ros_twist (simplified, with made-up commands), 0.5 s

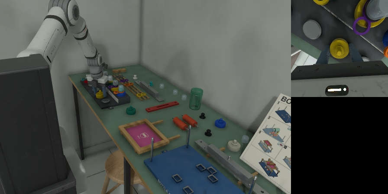R 524 -432 31, 10 -14 -98, -79 -61 1, 50. Base. Camera -635 5 631, 75 -49 -45, -53 -85 3

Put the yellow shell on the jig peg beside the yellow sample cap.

twist: {linear: {x: 0.001, y: 0.000, z: -0.001}, angular: {x: 0.00, y: 0.00, z: 0.00}}
gripper: {position: 0.062}
cmd_vel: {linear: {x: 0.000, y: 0.000}, angular: {z: 0.000}}
